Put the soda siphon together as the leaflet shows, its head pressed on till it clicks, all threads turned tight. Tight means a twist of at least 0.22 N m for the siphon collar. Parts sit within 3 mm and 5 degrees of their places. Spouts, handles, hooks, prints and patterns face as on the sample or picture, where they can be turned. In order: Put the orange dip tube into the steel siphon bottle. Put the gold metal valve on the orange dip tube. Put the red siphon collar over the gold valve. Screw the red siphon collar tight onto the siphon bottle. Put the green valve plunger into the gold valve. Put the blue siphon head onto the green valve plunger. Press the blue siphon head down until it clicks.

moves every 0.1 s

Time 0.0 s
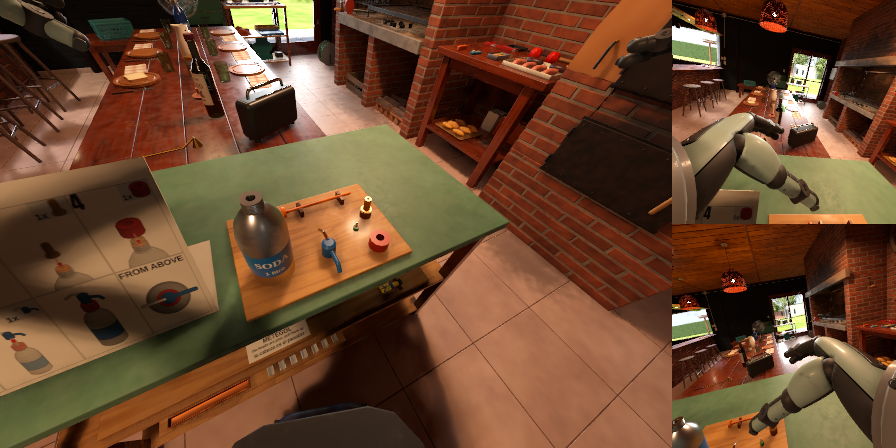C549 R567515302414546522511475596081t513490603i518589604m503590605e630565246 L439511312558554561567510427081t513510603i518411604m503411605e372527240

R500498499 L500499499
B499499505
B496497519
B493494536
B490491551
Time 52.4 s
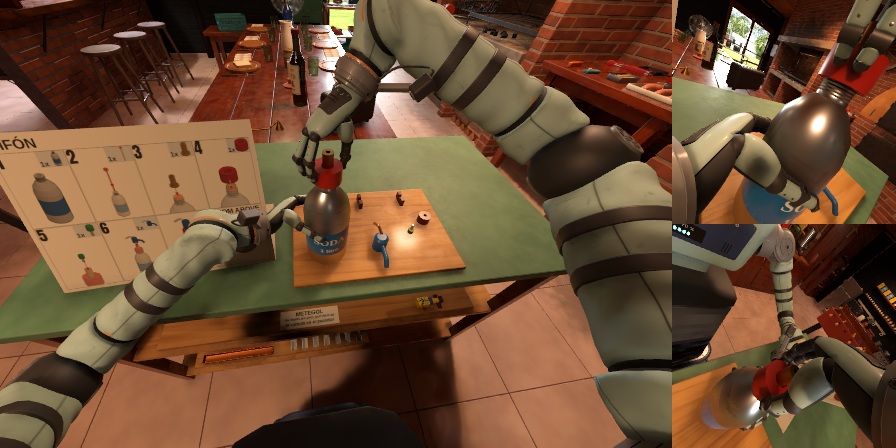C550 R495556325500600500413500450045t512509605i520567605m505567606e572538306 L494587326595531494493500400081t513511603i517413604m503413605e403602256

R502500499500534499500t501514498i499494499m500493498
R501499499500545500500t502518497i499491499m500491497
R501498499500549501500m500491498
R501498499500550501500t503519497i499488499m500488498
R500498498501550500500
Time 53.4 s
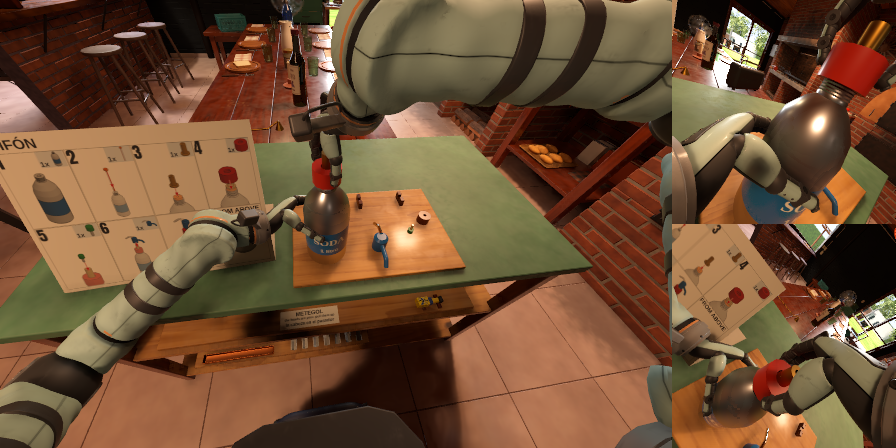C550 R495556325499600499470501595042t512511605i521566606m505566605e580515297 L494587326595531494493500400081t513511603i517413604m503413605e402602256

R500499499500550499500
R500499498501550499500
R499499498501550499500
R499499499500549499500
R500498499500541499500
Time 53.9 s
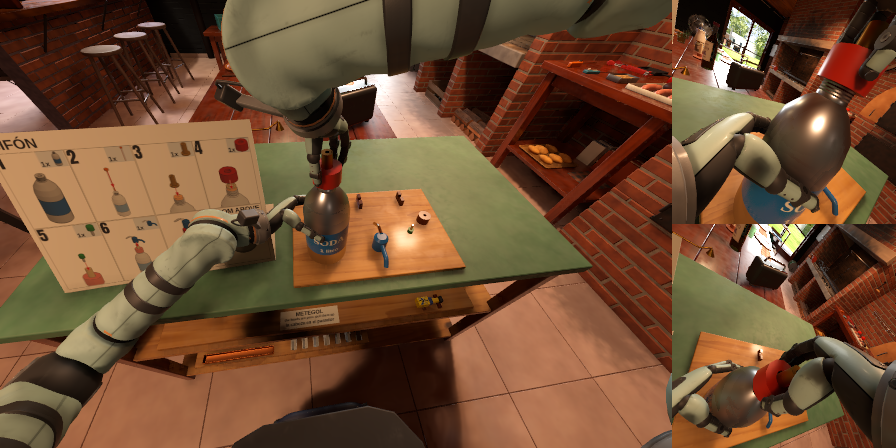C549 R496557326499600500557501582042t512511605i521566606m505565605e555496290 L494587326595531494493500400081t513511603i517413604m503413605e403602256

R500498499501531499500e467491491
R500498499501518500500
hold
hold
R501499499500498500500t503515498i499492499m500492498
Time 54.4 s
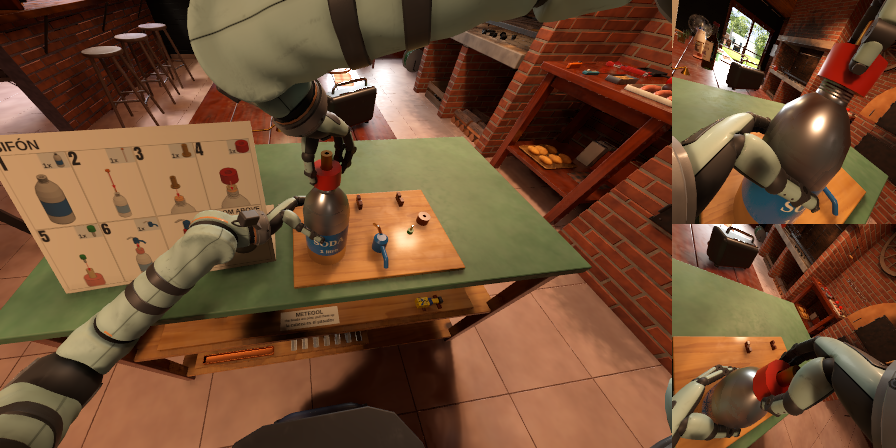C549 R495557326500600500573500568042t512511605i521566606m505565605e547493287 L494587326595531494493500400081t513511603i517413604m503413605e402602256

R501499499500495500500t501505500i499497500m500497500
R501498499500490500500t500499500i500501500m500501500
R501498499500485500500t499499500i500501500
R501499499500476500500t499499500i500502500m500502500
R500499499500466500500t499498500i500502500m500502500
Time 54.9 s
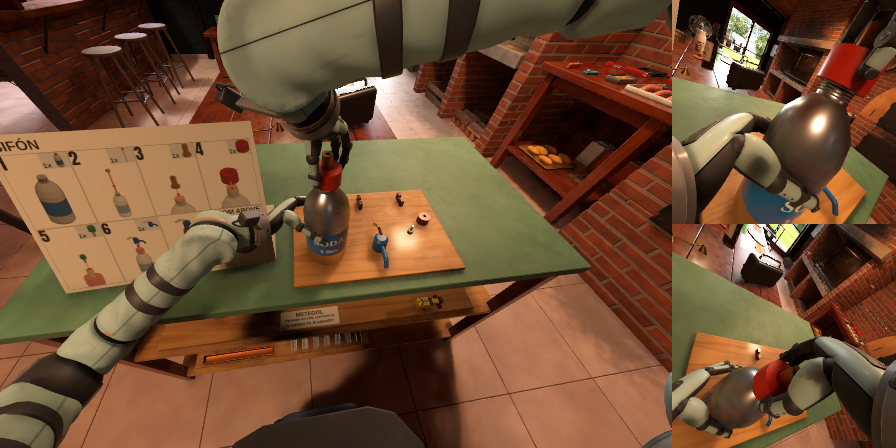C549 R496557326500600500549500587047t512508605i520568606m505568606e554496289 L494587326595531494493500400081t513511603i517413604m503413605e403602256

R500499499500457500500t500495500i500506500m500506500
R501499499499452500500i500506500m500506500e548538519
R502498499499450500500t501498500
R502498499500449501500i500501500
R501499499500448501500
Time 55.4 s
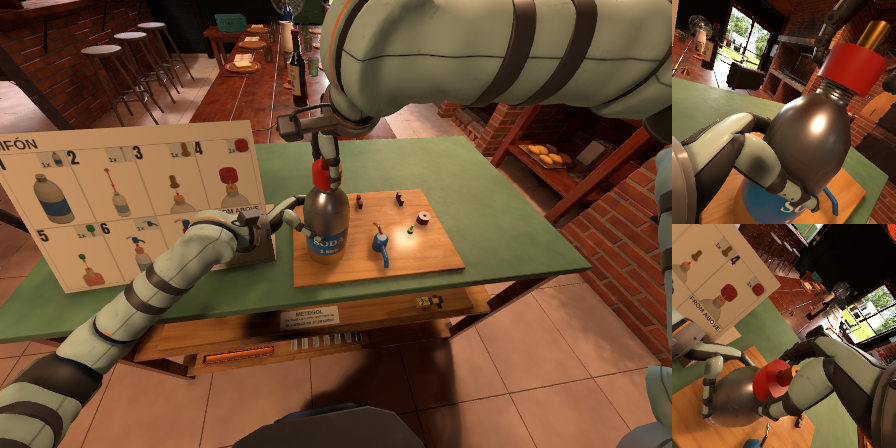C549 R496557325500600500459500591057t513504605i520574606m505574606e578514297 L494587326595531494493500400081t513511603i517413604m503413605e402602256

R501499499500448500500
R500499499500449500500
R500499499499449501500
R500499499499448501500
R500499499499448500500
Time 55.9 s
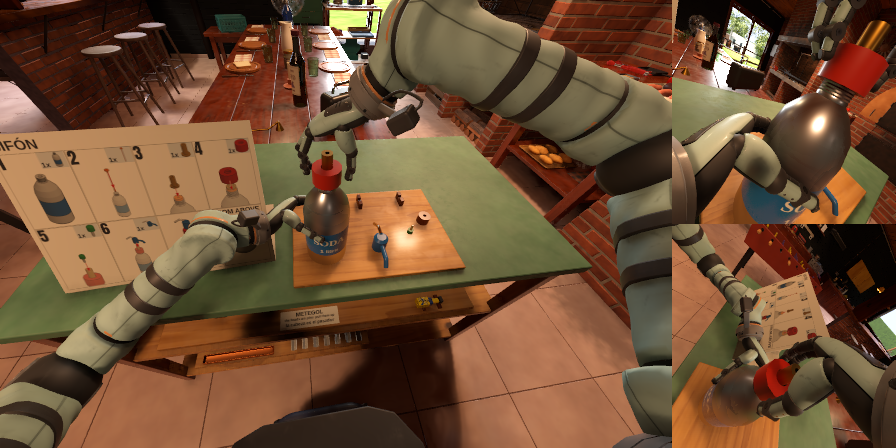C549 R496557326500600500402500518057t513505605i520574606m505574606e586532300 L494587326595531494493500400081t513511603i517413604m503413605e402602256

R500499499500448500500
R500499499500450501500
R500499499500458501500
R500499498500469500500
R500498498501483499500
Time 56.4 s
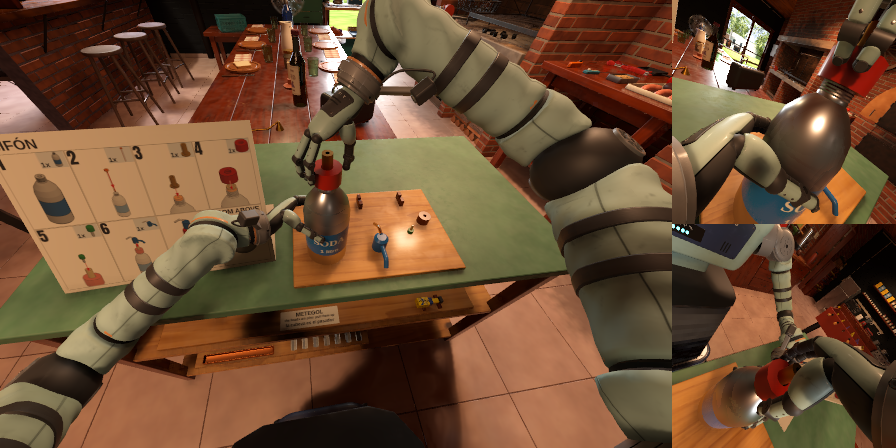C549 R496557325499600500416499445057t513505605i520574606m505574606e573539306 L494587326595531494493500400081t513511603i517413604m503413605e403602256

R500498498501494499500
hold
hold
R500498499t500502500m500497500
R499498499t500507500i500494500m500492500
Rt500511500i500490500m500488500
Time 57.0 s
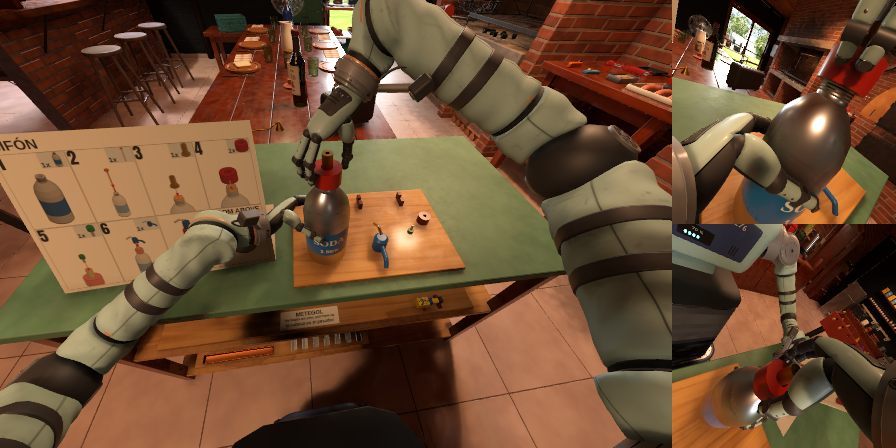C549 R496556325500600500418500443052t513507605i520572606m505571606e571538306 L494587326595531494493500400081t513511603i517413604m503413605e402602256

R500499499500502500500t500511500i500490500m500492500
R501500499500510500500t500501500i499501500m500498499 Lt500488502i499518503m501513501
R501500499500521500500t500508499i499499499m500495498
R501499499500534500500t501516497i499495499m500492497
R501499499500545500500t502518497i499493499m500490498
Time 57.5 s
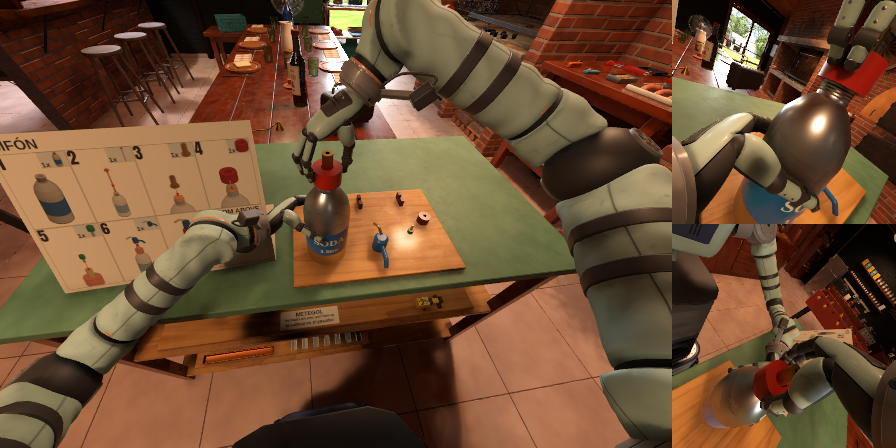C549 R495557325501600500404501471044t513511605i520568605m505567605e578538304 L494587326595531494493500400081t513511603i517413604m504413605e403602256

R501499499500550500500t502520496i499490499m500488497
R501499499501551501500
R500499498501550501500
R500499498500550500500m500487498
R500499499500551500500
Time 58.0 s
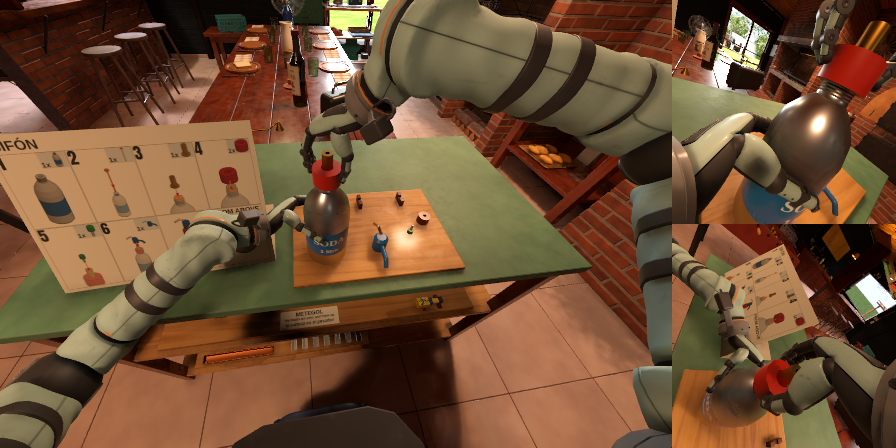C549 R496557325500600500421500561042t513512604i520567605m506567605e586525298 L494587326595531494493500400081t513511603i517413604m504413605e402602256

R500499499500551500500
R500499499500550500500
R499499499500551500500
R499499499500551499500
R500499499500551499500
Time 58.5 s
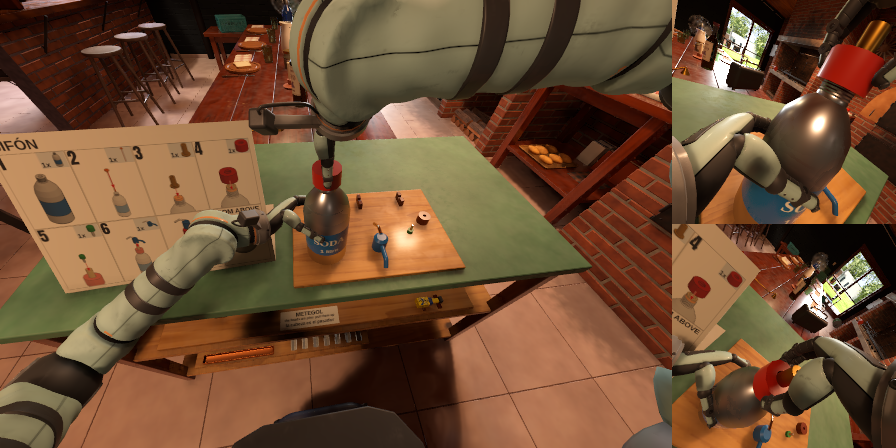C549 R495557326500600500504500600043t513511604i520566605m506566606e569505295 L494587326595531494493500400081t513511603i517413604m504413605e402602256

R500499498500551499500
R500499498500549499500
R500499499500542499500
R500499499500531499500
R500498499500517500500
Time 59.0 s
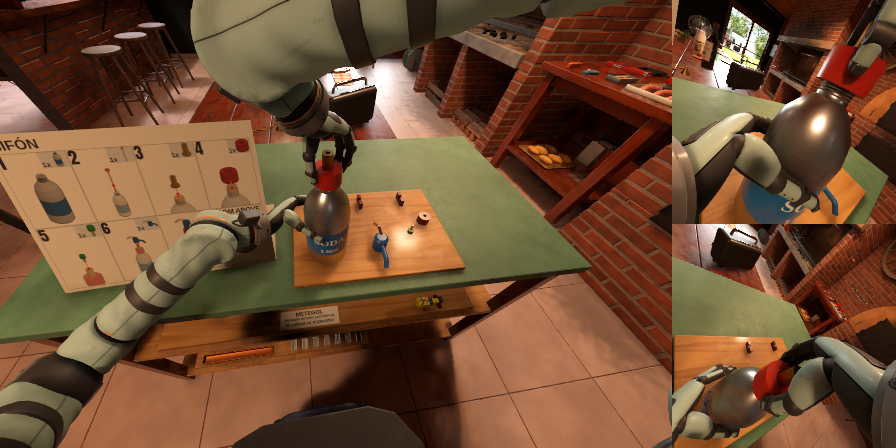C549 R496557326500600500575500566043t513511604i520566605m506566606e546492286 L494587326595531494493500400081t513511603i517413604m504413605e403602256

R500499499500506500500
hold
hold
R500499498500497500500t502516498i499495499m499491498
R500499498500494500500t501505500i500498500m500497500
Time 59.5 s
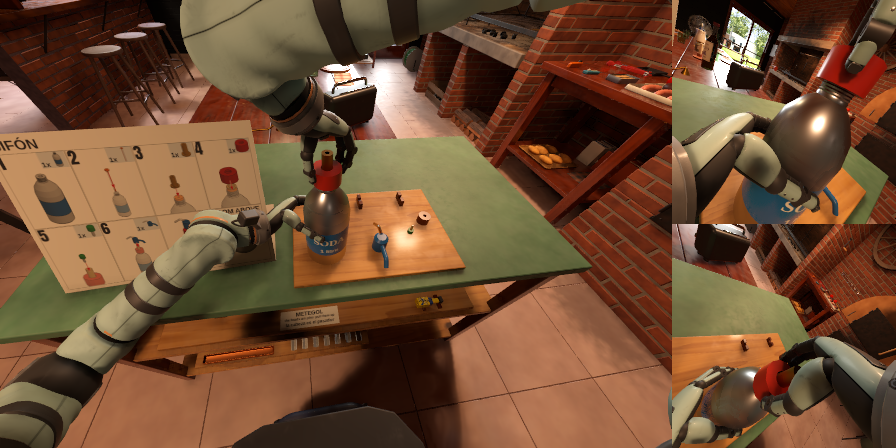C549 R496557326501600500577499563043t513511604i520566605m505566606e544492285 L494587326595531494493500400081t513511603i517413604m504413605e403602256

R501498499500491500500t500499500i500501500m500501500
R501498499500485500500t499499500i500501500m501501500
R501499499500475500500t499498500i500502500m501502500
R501499498499466501500t499498500i500502500m500502500
R501499499499457501500t499495500i500505500m500506500
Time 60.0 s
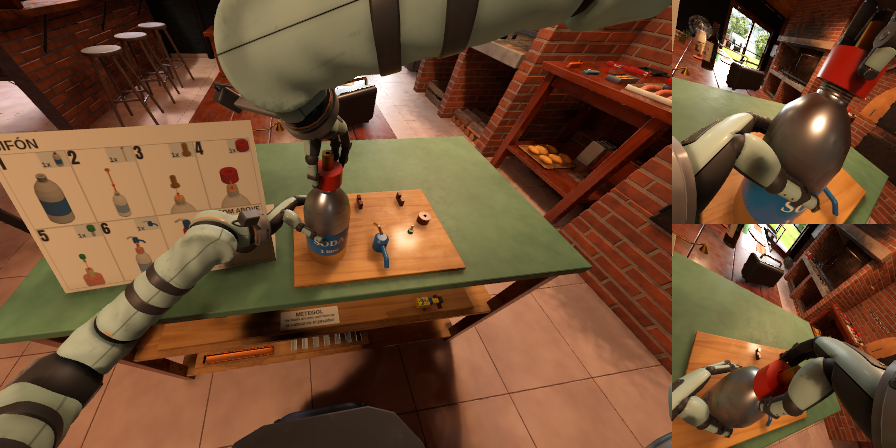C549 R496557325500600500548500588048t513508605i520569605m506569606e556495289 L494587326595531494493500400081t513511603i517413604m504413605e403602256

R501499499500451500500t500496500i500505500m500507499
R501499499500449500500t500498500m500505499
R501498499500448501500m500501499
R501498499500448501500
R501499499499448501500
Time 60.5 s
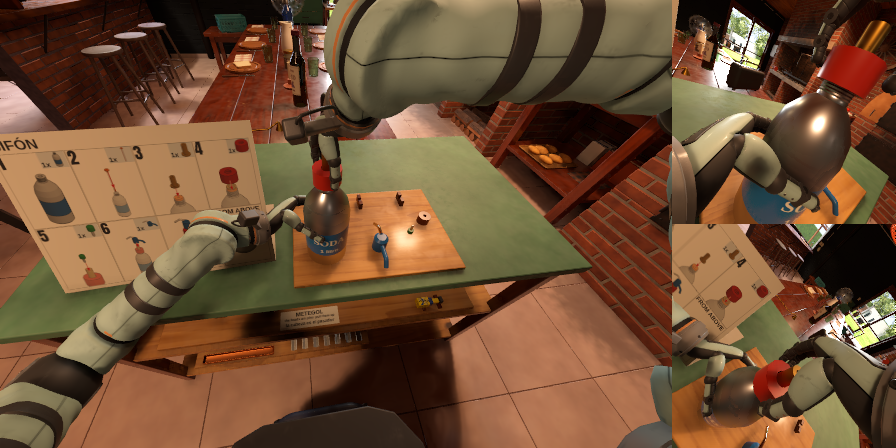C549 R495557325501600500455500590057t512505605i520574605m506574605e580514296 L494587326595531494493500400081t513511603i517413604m504413605e402602256

R501499499499448500500
R500499499499448500500
R500499499499448501500
R499499499499447501500
R499499499500447500500
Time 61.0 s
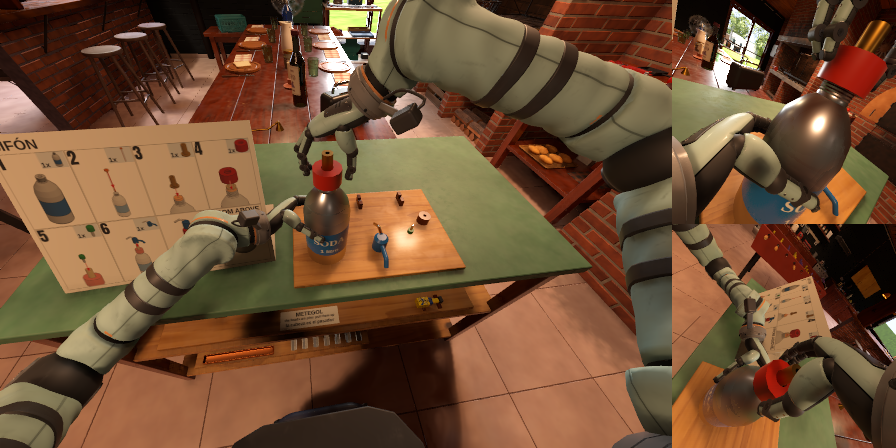C549 R496557325501600500401501513057t512505605i520574605m506574605e585532301 L494587326595531494493500400081t513511603i517413604m504413605e402602256

R499499499500449500500
R500499498500458500500
R500499498500469500500
R500498498500482500500
hold
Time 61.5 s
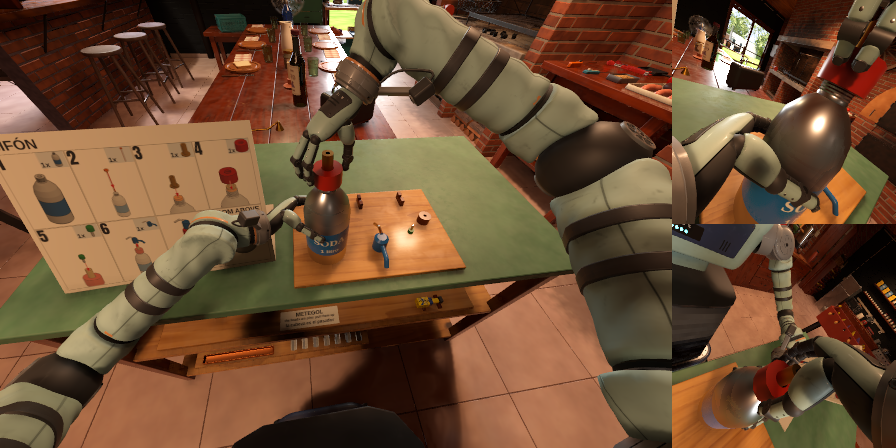C549 R496557325500600500415500447056t512505605i520574605m506574605e573537305 L494587326595531494493500400081t513511603i517413604m504413605e403602256

hold
Rt500503500i500498500m500497500
R500498499t500508500i500492500m500492500
Rt500512500i500489500m500488500
R500499499500502500500t500503500i500496500m500495500
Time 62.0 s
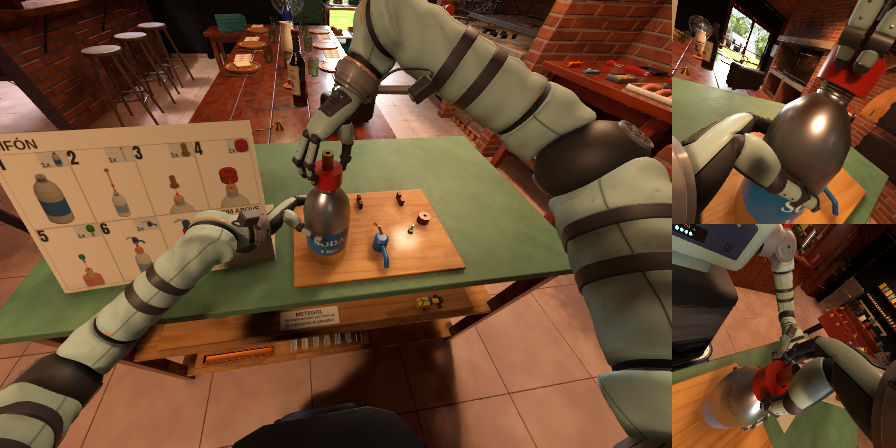C549 R496557325500600500415500447044t512510605i520567606m506567605e573537306 L494587326595531494493500400081t513511603i517413604m504413605e403602256

R500499499500510500500t501505500m500499500
R501499499500521500500t501513498i499496499m499496499
R501499499501534500500t502520497i499493499m499493498
R501499499501545500500i499492499
R501499498500550500500t502520497i499489499m500490498
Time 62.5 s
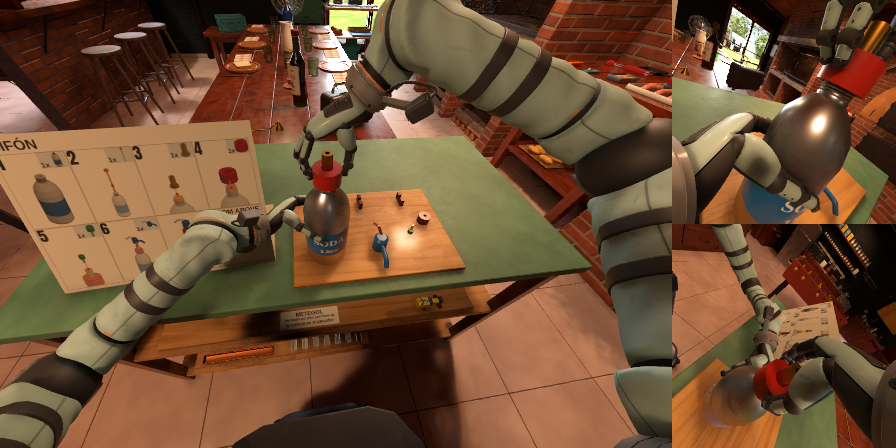C549 R496557326501600500400501503042t512512604i520567605m505567605e582534302 L494587326595531494493500400081t513511603i517413604m504413605e402602256

R500499498500550500500t502520496
R499499499500550500500 Li500518503m499513501
R500499499500550500500
R500499499500551500500
R499499499500551500500
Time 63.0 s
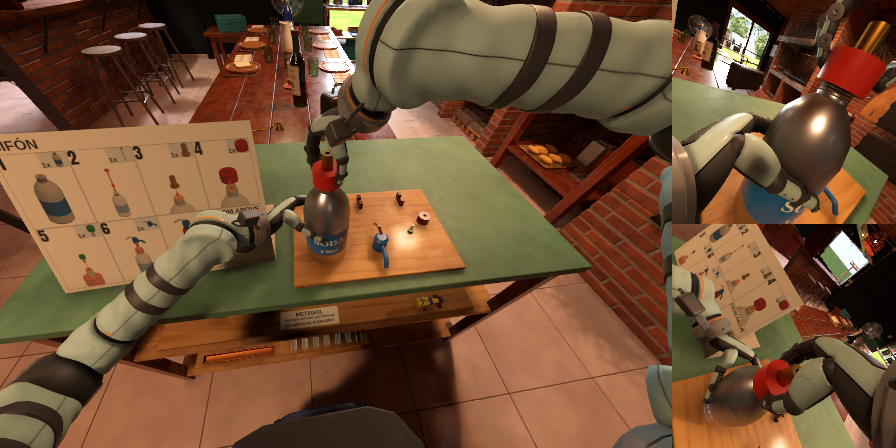C549 R496557326500600499444501583042t511512604i520567605m505567605e584518297 L494587326595531494493500400081t513511603i517413604m503413606e402602256

R499499499501551500500
R500499499501551499500
R500499499500551499500
R500499499500551499500
R500499499500551499500
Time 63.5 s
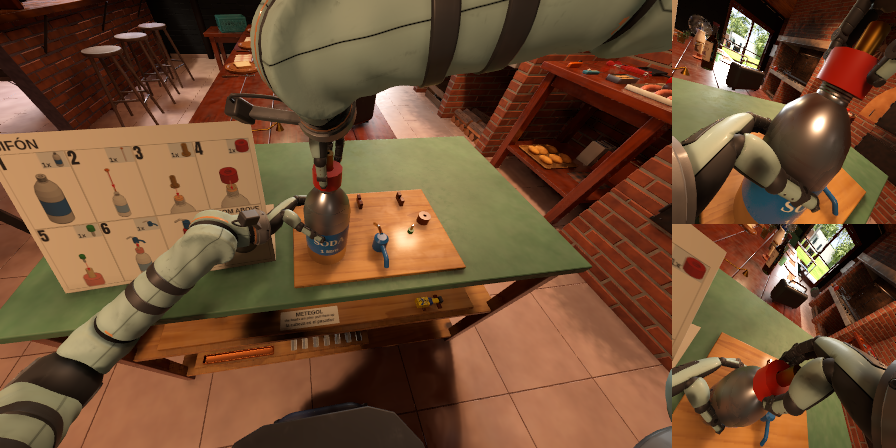C549 R496557326500600499535501593042t511512604i520566605m505566605e563499292 L494587326595531494493500400081t513511603i517413604m503413606e403602256

R500499499500550499500t504521496
R500499499500541499500
R500499499500531499500
R501499499500517500500e482501498
R500499499500506500500
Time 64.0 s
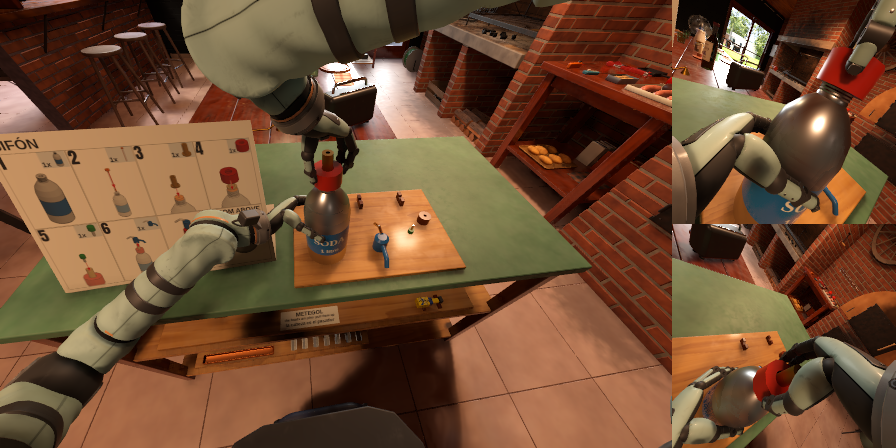C549 R496557326500600500580500560042t511512604i520566605m505566605e544492284 L494587326595531494493500400081t513511603i517413604m503413606e403602256

R501499499
hold
Rt503516498i499493499m500493499
R500499499500498500500t501505500i500497500m500498500
R501499499500495500500t500499500i500501500m500501500
R501499499500491500500t500499500i500501500m500501500
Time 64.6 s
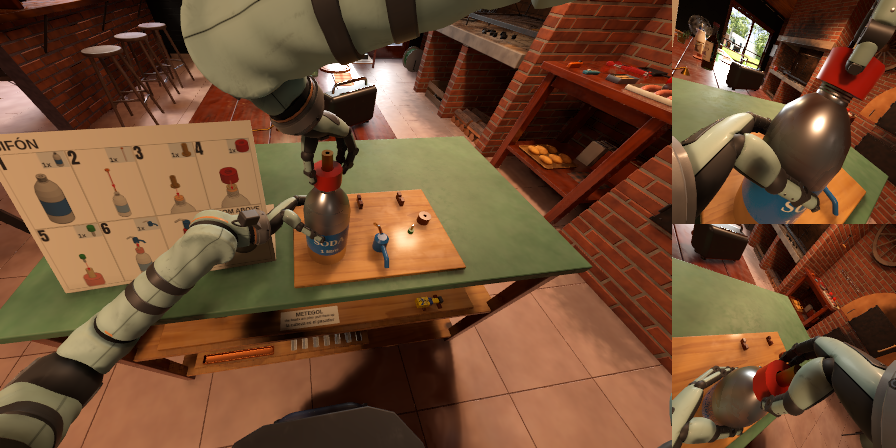C549 R496557326500600500579500561044t512511605i520567606m505567605e544492285 L494587326595531494493500400081t513511603i517413604m503413606e403602256

R500499499500486500500t500499500i500502500m500502500
R501499499500477500500t500498500i500502500m500502500
R501499499500468500500t500495500i500506500m500506500
R501499499500460500500e542522519
R501499499500455501500t501497500i500503500m500503500
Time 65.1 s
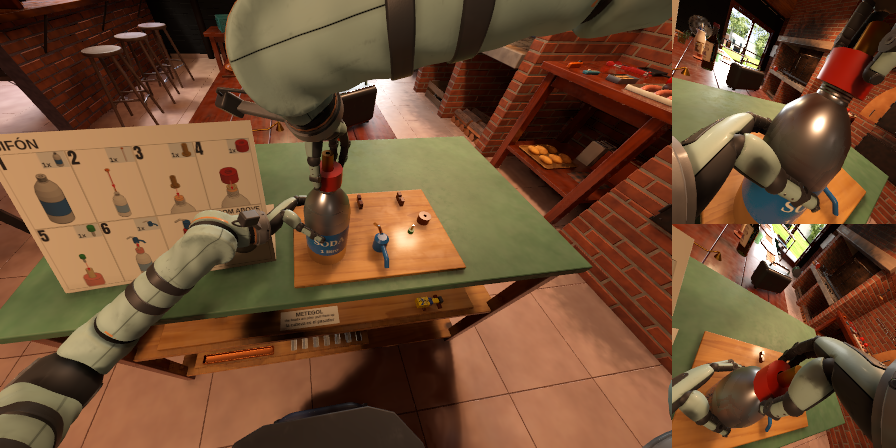C549 R496557326501600500539500592055t512506605i520573606m505573605e558497290 L494587326595531494493500400081t513511603i517413604m503413606e403602256

R501498499500452501500
R501498499500451500500
R501499499500452500500
R501499499499452500500
R501499499499452500500
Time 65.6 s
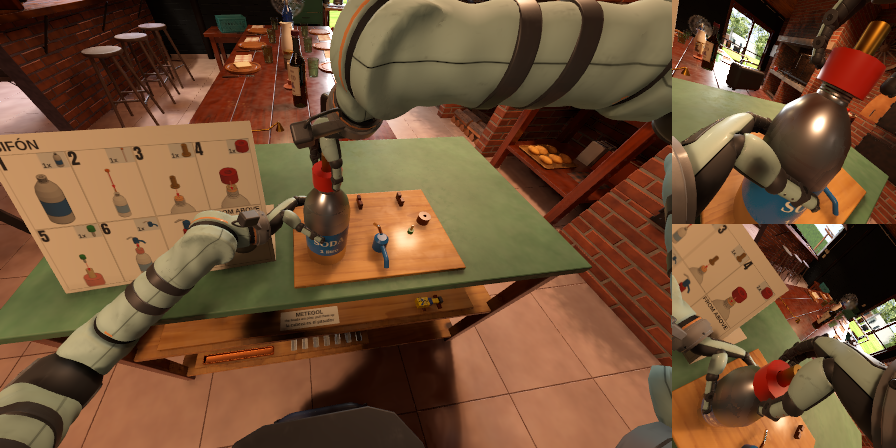C549 R496557325501600500451500587056t512505605i520574606m505574605e581516297 L494587326595531494493500400081t513511603i517413604m503413606e402602256

R501499499499452501500
R500500499499451501500
R500499499499451501500
R499499499499452501500
R499499499500452500500
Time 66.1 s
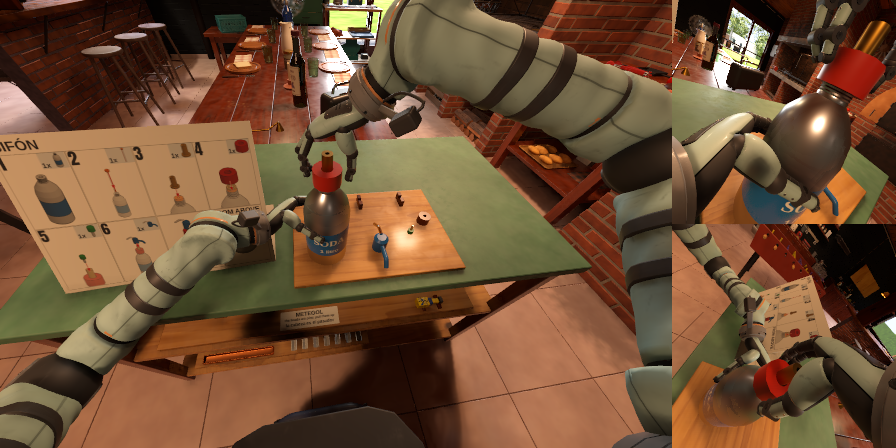C549 R496557326500600500401500514056t513505605i520574606m505574605e585532301 L494587326595531494494500400081t513511603i517413604m503413606e402602256

R500499499500451500500
R500499499500452500500
R500499499500460500500
R499498498500471500500
R500499498501484500500
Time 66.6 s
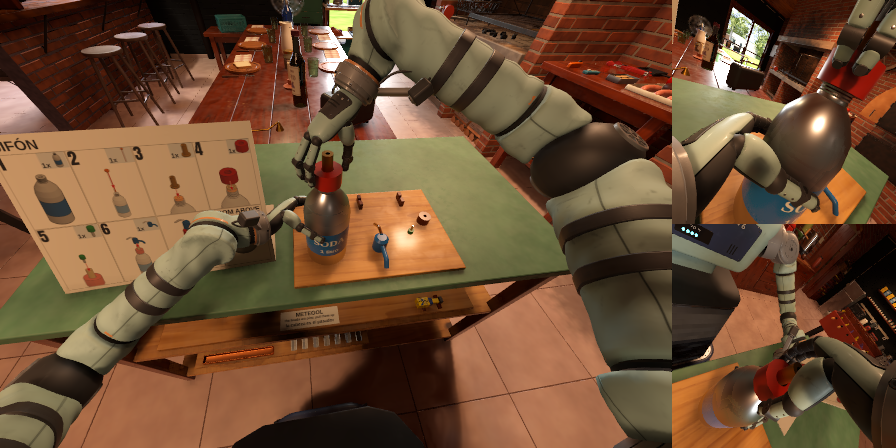C549 R496557325500600500420499441056t513505605i520574606m505574605e571537306 L494587326595531494493500400081t513511603i517413604m503414606e403602256

hold
hold
hold
R500497499t500503500i500498500m500497500
Rt500508500i500492500m500492500
